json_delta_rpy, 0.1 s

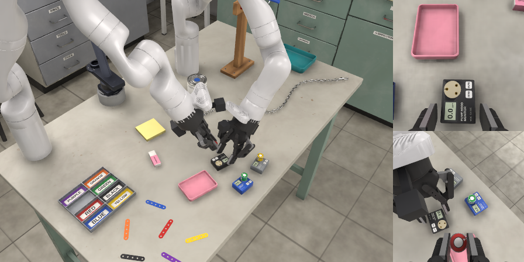R 525 3 168, 27 42 -87, 84 -54 0, 18. L 512 92 39, -8 -50 -86, -99 16 0, 49. Camera 1003 -485 886, -52 48 -71, 68 74 0

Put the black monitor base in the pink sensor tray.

{"right": {"grip": 0.00}, "left": {"position": {"x": 0.1, "y": 0.2, "z": -0.4}, "grip": 0.62}}
